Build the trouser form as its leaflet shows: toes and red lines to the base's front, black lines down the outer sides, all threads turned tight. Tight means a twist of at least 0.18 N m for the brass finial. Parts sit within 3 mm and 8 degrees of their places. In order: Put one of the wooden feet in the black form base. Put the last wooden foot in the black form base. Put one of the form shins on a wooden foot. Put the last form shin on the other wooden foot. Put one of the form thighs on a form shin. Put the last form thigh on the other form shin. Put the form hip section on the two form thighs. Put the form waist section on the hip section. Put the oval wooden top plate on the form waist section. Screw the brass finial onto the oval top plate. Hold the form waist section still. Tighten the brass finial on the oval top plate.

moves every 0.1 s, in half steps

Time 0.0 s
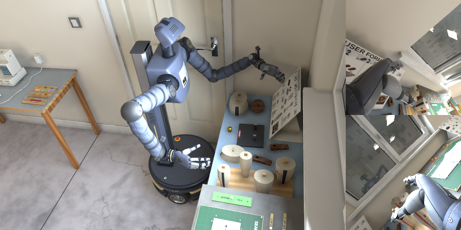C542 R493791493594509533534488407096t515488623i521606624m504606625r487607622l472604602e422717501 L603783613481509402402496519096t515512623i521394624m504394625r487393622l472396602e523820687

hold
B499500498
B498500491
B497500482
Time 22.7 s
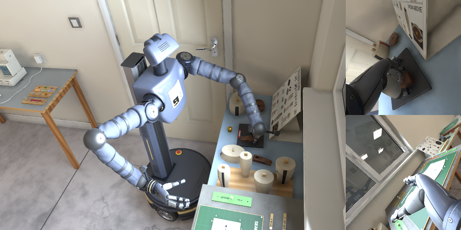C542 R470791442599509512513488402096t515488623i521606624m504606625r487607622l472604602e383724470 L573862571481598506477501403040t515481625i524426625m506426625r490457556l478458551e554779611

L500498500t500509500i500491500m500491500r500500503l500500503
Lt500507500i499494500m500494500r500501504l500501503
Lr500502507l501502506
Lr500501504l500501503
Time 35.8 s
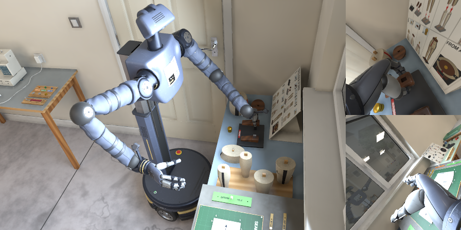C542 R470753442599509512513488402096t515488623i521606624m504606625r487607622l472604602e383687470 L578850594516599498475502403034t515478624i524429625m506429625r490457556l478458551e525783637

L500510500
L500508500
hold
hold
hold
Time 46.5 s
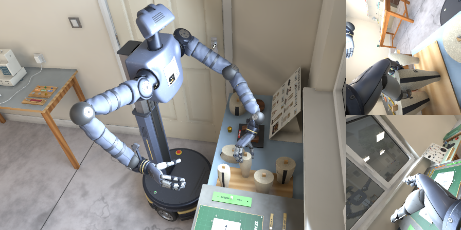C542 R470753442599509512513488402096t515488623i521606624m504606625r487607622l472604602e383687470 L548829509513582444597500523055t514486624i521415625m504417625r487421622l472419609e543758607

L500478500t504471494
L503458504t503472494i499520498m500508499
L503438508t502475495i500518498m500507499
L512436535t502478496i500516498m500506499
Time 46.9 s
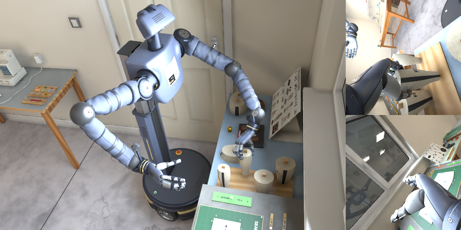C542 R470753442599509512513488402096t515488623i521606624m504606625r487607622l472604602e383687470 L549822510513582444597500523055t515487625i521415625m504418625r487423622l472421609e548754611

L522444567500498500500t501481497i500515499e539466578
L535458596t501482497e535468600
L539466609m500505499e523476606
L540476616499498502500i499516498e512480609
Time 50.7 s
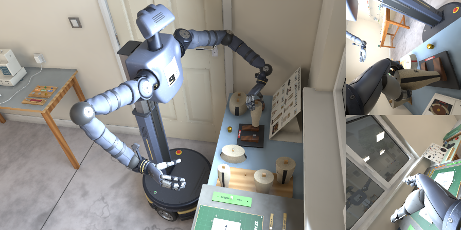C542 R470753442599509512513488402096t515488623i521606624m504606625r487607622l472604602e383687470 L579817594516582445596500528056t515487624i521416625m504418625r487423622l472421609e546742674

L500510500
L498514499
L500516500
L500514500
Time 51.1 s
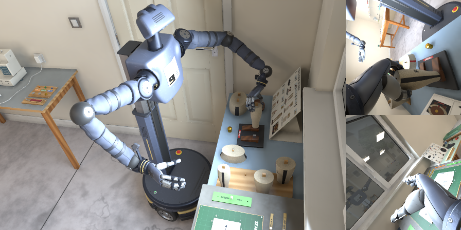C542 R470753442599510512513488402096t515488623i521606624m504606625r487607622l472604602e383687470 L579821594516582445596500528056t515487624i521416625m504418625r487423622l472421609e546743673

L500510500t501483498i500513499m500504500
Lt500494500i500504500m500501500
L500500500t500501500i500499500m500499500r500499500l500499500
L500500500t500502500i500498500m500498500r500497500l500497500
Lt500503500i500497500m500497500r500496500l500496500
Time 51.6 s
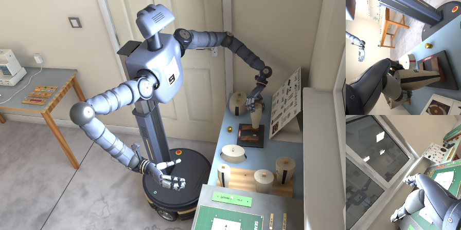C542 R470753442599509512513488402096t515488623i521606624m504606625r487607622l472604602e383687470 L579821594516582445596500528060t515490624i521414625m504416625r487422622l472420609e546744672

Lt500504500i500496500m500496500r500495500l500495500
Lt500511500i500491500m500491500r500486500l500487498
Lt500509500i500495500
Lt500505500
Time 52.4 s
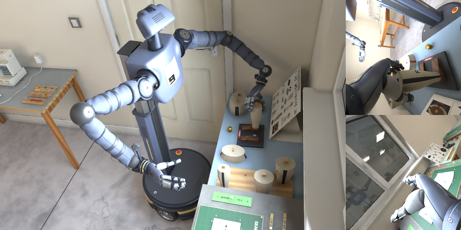C542 R470753442599509512513488402096t515488623i521606624m504606625r487607622l472604602e383687470 L578819595516582445596500528078t515500625i521407625m504407625r487407622l472405607e546743674

L492442516502498501500
L497434479510486503500
L502436434517474506500e522468484
L490448403523462512500e532472463
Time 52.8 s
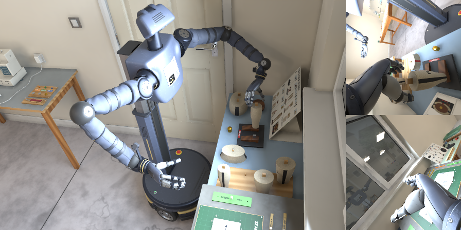C542 R469753442599509512513487402096t515488623i521606624m504606625r487607622l472604602e383687470 L577806591519586453593500537078t515500625i521407625m504407625r487407622l472405607e547736677

L476464392529452517500e534480450
L455474390530448520500e536480442
L439480391528448521500e537480431
L426488393522452522500e533484425
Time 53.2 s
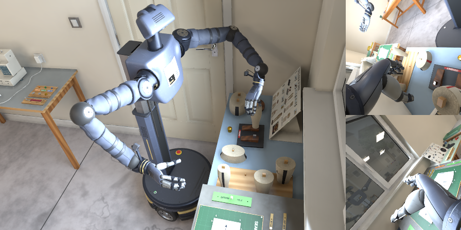C542 R470753442599509512513488402096t515488623i521606624m504606625r487607622l472604602e383687470 L569800569519596480574499568078t515500625i521407625m504407625r487407622l472405607e554732664

L421492395518456522500e530488419
L418496400517454524500e525488414
L417498402517452529500e520490412
L416498404515450532500e514494406
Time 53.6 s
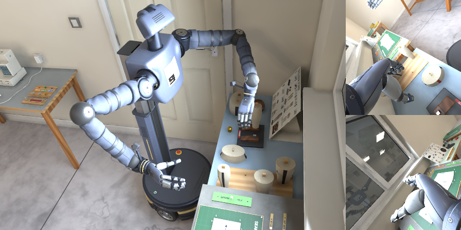C542 R470753442599510512513488402096t515488623i521606624m504606625r487607622l472604602e383687470 L551800548505600497547500588078t515500625i521407625m504407625r487407622l472405607e560729645

L418500405512448533500e507500407
L418502405508446533500e500506415
L421504404505448534500e494512414
L428512403502448537500
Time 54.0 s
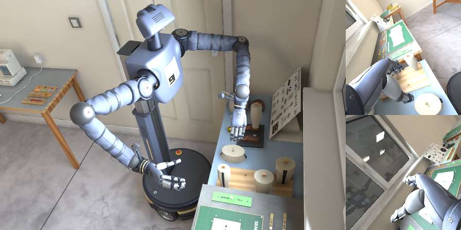C542 R470753442599509512513488402096t515488623i521606624m504606625r487607622l472604602e383687470 L533800528481598503512500599078t515500625i521407625m504407625r487407622l472405607e560730626

L436522400499446538500
L450538403495446536500
L469550406492446534500
L490562417489450530500
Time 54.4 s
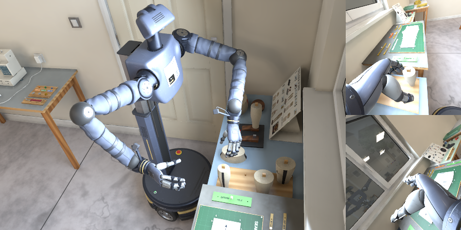C542 R470753442599510512513488402096t515488623i521606624m504606625r487607622l472604602e383687470 L521807507457590489473500596078t515500625i521406625m504407625r487407622l472405607e553743611

L509566433489458526500
L517554457491472518500
L516536477494484508500
L512518490496492503500
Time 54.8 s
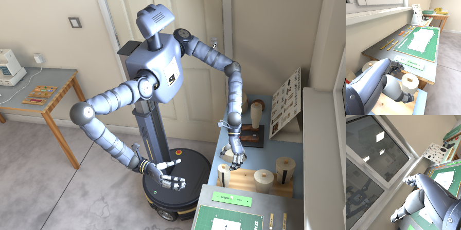C542 R470753442599510512513488402096t515488623i521606624m504606625r487607622l472604602e383687470 L522817496449582474454500589078t515500625i521406625m504407625r487407622l472405607e546755606

hold
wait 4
L502500501
hold
hold
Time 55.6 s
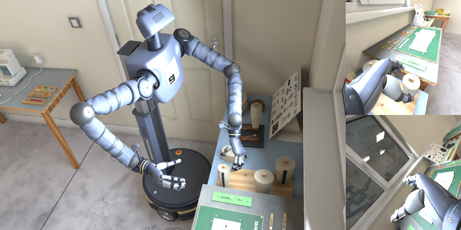C542 R470753442599509512513488402096t515488623i521606624m504606625r487607622l472604602e383687470 L523818495449582472452500588078t515500625i521406625m504407625r487407622l472405607e545755606

hold
L496508498
L492516494e495502488
L482528491
L478536487503500499500
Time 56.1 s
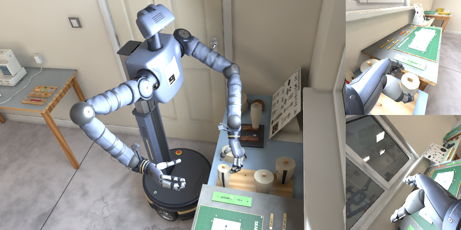C542 R470753442599510512513488402096t515488623i521606624m504606625r487607622l472604602e383687470 L521821494449582472452500588078t515500625i521406625m504407625r487407622l472405607e544756604

L475540487
L479534487t500497500i500505500m500504500r500504500l501504501
L486526493t500489500i500512500m500512500r500512500l501511502
L489516495t500489500i500512500m500512500r500512500l500509502
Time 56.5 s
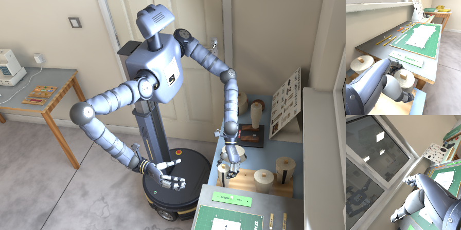C542 R470753442599509512513488402096t515488623i521606624m504606625r487607622l472604602e383687470 L517829492450582474453499588069t515496625i521413625m504412625r487412622l473411609e539760600

Lt500490500i500505500m500506500r500505500l500507501
L498502499t500502500m499500500r500505500l500505500
Lt500491500i500505500m500503500l500504500
Lt501479497i499512499m500507499r500504500
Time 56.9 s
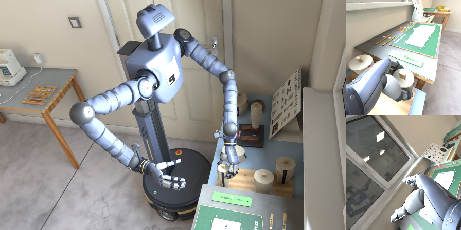C542 R470753442599509512513488402096t515488623i521606624m504606625r487607622l472604602e383687470 L516830491450582473452499588058t515491625i521419625m504417625r487420622l473420609e538761600

Lt502468494i499516498m500509498r500504499
Lt501471494m500510498r501505499
Lt501469493i500518497m500514498l500505500
Lt500470494i500517497
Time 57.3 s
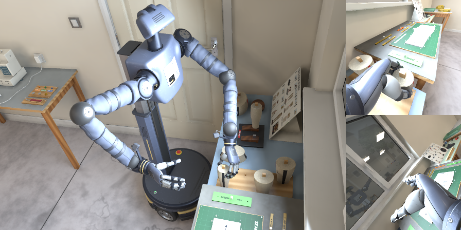C542 R470753442599509512513488402096t515488623i521606624m504606625r487607622l472604602e383687470 L516830491450582473452499588053t516488625i521422625m503417625r487420621l472421610e538761600

L500492500t500473495i499515498m501512498
L500478500t499476496i499512498m501511498r500504500
L503458504t499480497i499510499m501509499r500503500
L506438510t498483498i500509499m500508499
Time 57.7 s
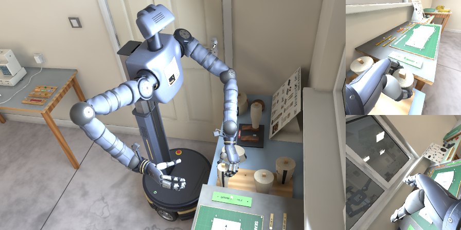C542 R470753441599509512513488402096t515488623i521606624m504606625r487607622l472604602e383687470 L516825491450582473452499588054t516489625i521422625m504418626r487420622l472425610e540760601

L522432531t498484498i500508499
L543438562t499485498i500507499e551464568
L561452589499498502500e555458591
L569460600t500483498e550456601
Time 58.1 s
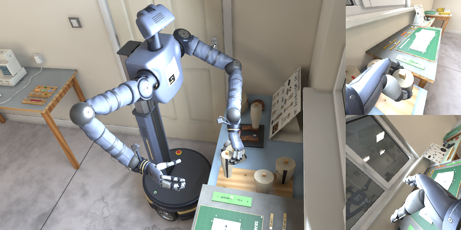C542 R470753441599509512513488402096t515488623i521606624m504606625r487607622l472604602e383687470 L524813503450582473451500587054t515490624i521423625m503418626r487421622l472425610e549753615

L572470606t500479497i499509498e541454601
L571476608500500500500t500477497m501509499e533450599
L573480608500498500500i500509499m501509498
L573486608
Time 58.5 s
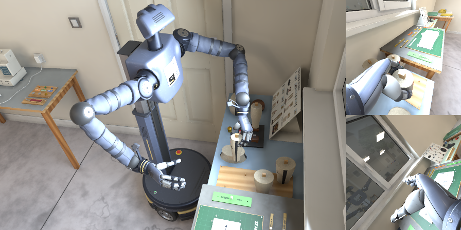C542 R470753442599509512513488402096t515488623i521606624m504606625r487607622l472604602e383687470 L540807525451582472450500587054t515489624i521423625m504418626r487421622l472425610e556744636

L576492608i500510499r501504500
L575500609502498501500
L576506608i499509499
L575516609
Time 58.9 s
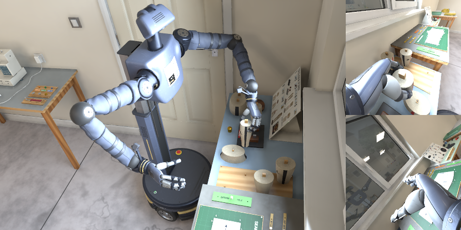C542 R470753442599509512513488402096t515488623i521606624m504606625r487607622l472604602e383687470 L556807548451582471449499586054t515489624i521423625m504419626r487421622l472425610e554740657

L569522602499500502500
L563526592499498502500t500479497
L549526572e481510533
L534520548
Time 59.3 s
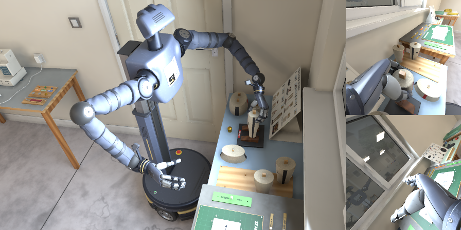C542 R470753442599510512513488402096t515488623i521606624m504606625r487607622l472604602e383687470 L569812567450582470448499585054t515489624i521423625m504419626r487421622l472425610e548744668

L517510524
L506504510i500508499m500508499
hold
hold
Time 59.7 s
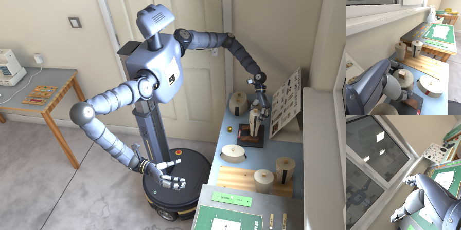C542 R470753442599509512513488402096t515488623i521606624m504606625r487607622l472604602e383687470 L572814571450582471448499585054t515489624i521423625m504418626r487421622l472425610e548745669

hold
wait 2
L499498497t500480498
hold
hold
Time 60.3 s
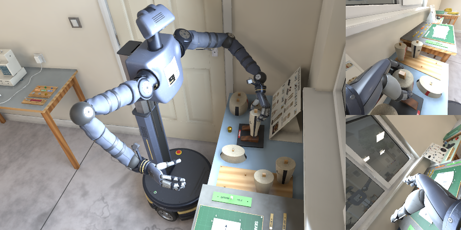C542 R470753442599509512513488402096t515488623i521606624m504606625r487607622l472604602e383687470 L572814570450582471448499586054t515489625i521423625m504418626r487421622l472425610e548745669

hold
L499500502501500498500
L500500500501502498500
L500502500501502498500
L500504500501504498500
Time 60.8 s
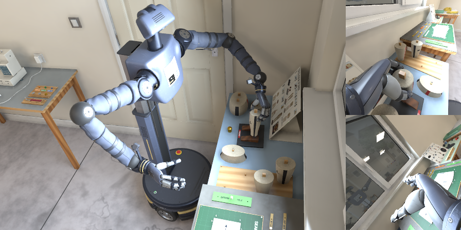C542 R470753442599509512513488402096t515488623i521606624m504606625r487607622l472604602e383687470 L572814570451582471449499586054t515489625i521423625m504418626r487421622l472425610e548745669

L502504501502504496500
L502502501502504496500
L502502501
L500502500501502498500
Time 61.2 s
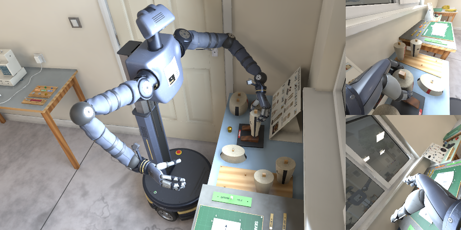C542 R470753442599509512513488402096t515488623i521606624m504606625r487607622l472604602e383687470 L572815570452584473451500587054t515489625i521423625m504418626r487421622l472425610e548745668

hold
L500500500
L500502500
L500506500
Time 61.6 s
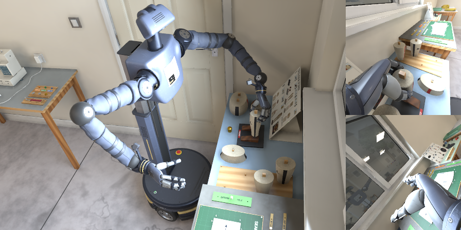C542 R470753442599509512513488402096t515488623i521606624m504606625r487607622l472604602e383687470 L572815570452584474452500588054t515489625i521423625m504418626r487421622l472425610e548745668

L500508500
L500508500
L500506500
L500506500
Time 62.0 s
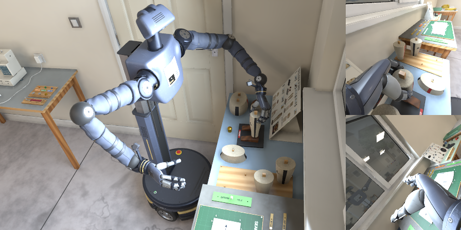C542 R470753442599510512513488402096t515488623i521606624m504606625r487607622l472604602e383687470 L572817570452584474452500588054t515489625i521423625m504418626r487421622l472425610e548746667

hold
hold
hold
L499504502
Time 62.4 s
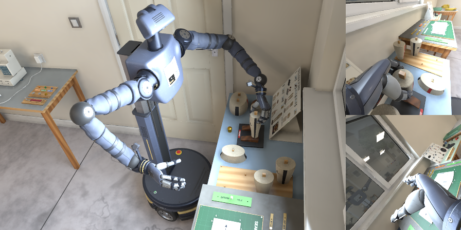C542 R470753442599509512513488402096t515488623i521606624m504606625r487607622l472604602e383687470 L572818570452584474452500588054t515489625i521423625m504418626r487421622l472425610e548747667

L499510502
L500516500
L500516500
L500514500
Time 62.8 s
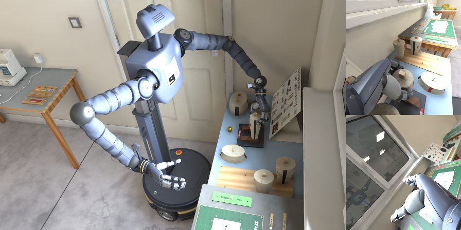C542 R470753442599510512513488402096t515488623i521606624m504606625r487607622l472604602e383687470 L572821570452584474452500588054t515489625i521423625m504418626r487421622l472425610e547748666

L500510500t501484498i499506499m500506498r500503499
Lt500495500i500502500m500502500r500501500
L499500502t499501500i500499500m500499500r500499500l500499500
Lt499502500i500498500m500498500r500497500l500497500
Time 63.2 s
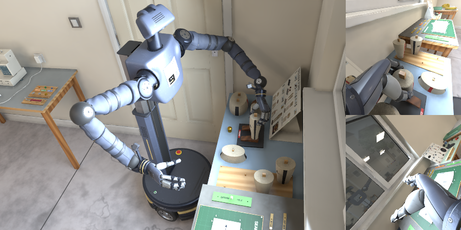C542 R470753442599509512513488402096t515488623i521606624m504606625r487607622l472604602e383687470 L572822570452584474452500588057t516491625i521421626m504417626r487420622l472424610e547749666

Lt499503500i500497500m500497500r500496500l500496500
Lt500504500i500496500m500496500r500495500l500495500
Lt500508500i500487500m500491500r500489500l500484498
Lt500506500i500489500
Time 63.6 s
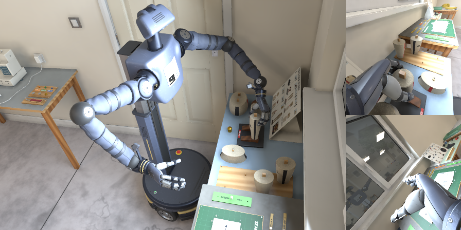C542 R470753442599509512513488402096t515488623i521606624m504606625r487607622l472604602e383687470 L572822570452584474452500588072t515498625i521411626m504410626r487411622l472410609e547749666

Lt500503500
hold
Rt500497499i500504498m500502499
Rt499489495i500513494m500508496r500505498l500502499
Rt499482490i500518489m500513492r500509495l499507495
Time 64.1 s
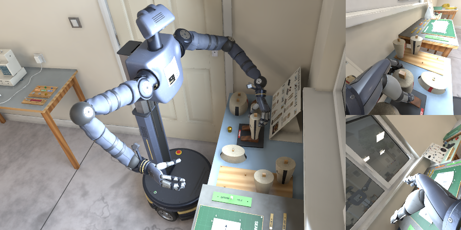C542 R470753442599509512513488402096t515484621i521609623m504609624r487608621l472605602e383687470 L572822570452584474452500588077t515499625i522408626m504407626r487407622l472406608e547749666

Rt502481486i500520484m500519486r500518488l499513489
Rt503487489i500513488m500513490r500518486l498515486
Rt500493493i500507492m500510492l499512489
Rt497498497r500506494
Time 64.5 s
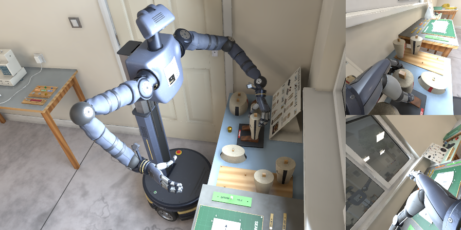C542 R470753442599509512513488402096t516464608i521629608m504628611r487628607l471619591e383687470 L572822570452584474452500588077t515499625i522408626m504407626r487407622l472406608e547749666

Rt498499499i500501499l499504495
Rt500500499l499504495
Rr500501500e488506505
Re477512511
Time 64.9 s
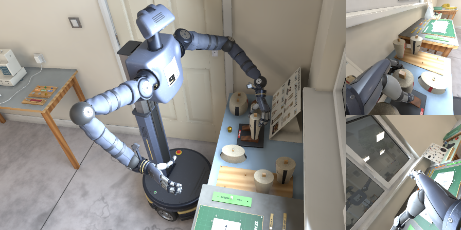C542 R470753442599509512513488402096t515464606i521630607m504630609r487631604l470623586e382687471 L572822570452584474452500588077t515499625i522408626m504407626r487407622l472406608e547749666

Re473516513
Re473518513
Re472518515
Re471518517
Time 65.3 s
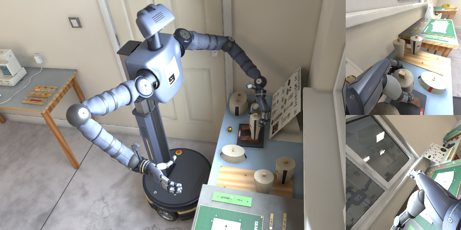C542 R470753442599509512513488402096t515464606i521630607m504630608r487631605l470624585e377691474 L572822570452584474452500588077t515499625i522408626m504407626r487407622l472406608e547749666

Re474520516
R506498505t500507507i500491508m500491508r500491508l502492509 L504492502
R517496511t500512510i500487510m500487510r500487510l502489511 L511482505
R540494522i500486510m500487509r500486510l502489511 L521460508
